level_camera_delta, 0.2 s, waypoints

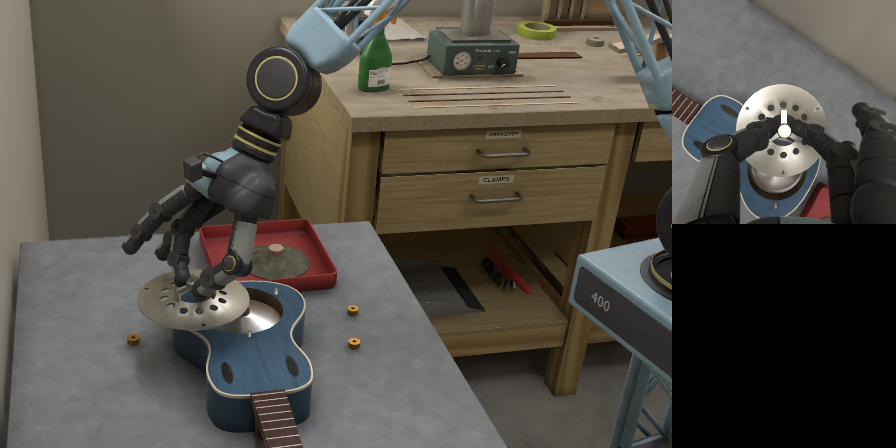R -141 641 1054, -37 88 -31, -71 -6 70, 14, tips 0 -19 175, 30 97 175, 0 18 177, -30 97 175. Camera 780, 3 46 89, 100 -7 0

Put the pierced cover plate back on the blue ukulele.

R539506539500501499486t500509497i500498501m500486495r500498501
